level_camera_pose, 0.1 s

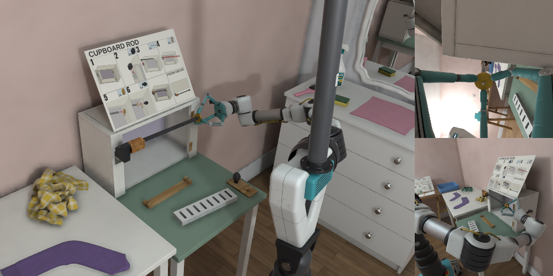R 4 886 1506, -75 -5 -66, 22 92 -33, 32, tips 0 -21 166, 20 11 167, -20 11 166. Base. Camera 1133, 4 54 84, 100 -7 0
R501722627425495434522592467032t500500500i500500500m500500500 B500500500

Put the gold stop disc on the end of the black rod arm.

R501722626425495434522592467018t500506497i492496497m507495497
